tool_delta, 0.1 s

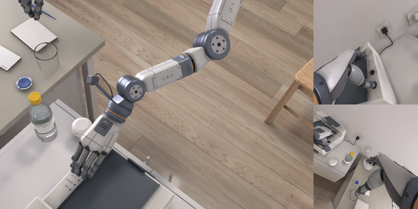R -209 693 723, 0 100 0, -60 0 -80, 96, tips 15 -12 123, 21 106 124, 4 106 125, -13 107 122, -28 104 102. L -107 928 401, -21 93 -31, 50 37 78, 80, tips 14 1 125, 21 -95 125, 4 -95 125, -12 -96 122, -27 -94 107. Camera 1077, 7 85 53, 100 -8 0

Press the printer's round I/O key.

R500501500 L500499497500500498501t500500500i500500500m500499500r500500500l499498500
